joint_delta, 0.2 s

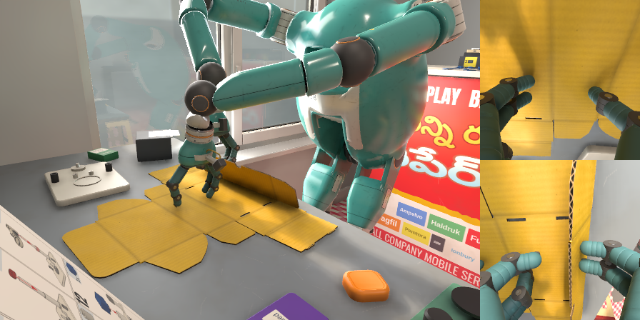R joints 118 45 -122 101 -82 39 71, 485 -95 47, 8 12 -99, -100 -2 -8, 41, tips 0 -29 129, 12 29 130, -12 29 131. L joints 93 16 -75 42 -90 69 44, 593 -44 22, 0 -21 -98, 100 1 0, 67, tips 0 44 144, 12 -38 146, -12 -43 145. Torso joints 439. Base. Camera 982 539 344, -64 -70 -32, -74 68 0

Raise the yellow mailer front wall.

R451490529423559518406496t500500500i500494499m500498500 L491505493515489485509510t500500500i500481501m500500500 T499 B500500500
